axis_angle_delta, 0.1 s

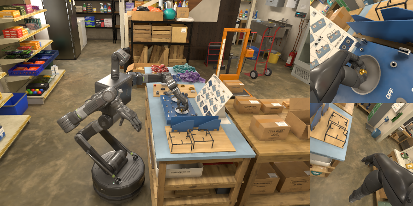R 392 -402 242, 0 0 -100, 99 17 0, 96, tips 15 -12 123, 21 106 124, 4 106 125, -13 107 122, -28 104 102. L 521 191 69, 0 0 -100, -100 -3 0, 9, tips 17 -36 123, 24 -60 125, 6 -60 124, -10 -40 63, -21 -40 56. Base. Camera 919 -1264 962, -35 80 -49, 91 42 3

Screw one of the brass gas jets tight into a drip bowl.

right position: 0.0 0.0 0.0
left position: 0.0 0.1 0.1; rotation: -0.01 0.00 -1.00 28.2; gripper: 0.0; thumb: -0.1 -1.2 -0.4; index: -0.1 0.7 -0.2; middle: 0.0 0.6 -0.2; ring: 0.0 0.0 -0.2; little: 0.0 0.0 -0.2
base: 0.0 0.0 0.0
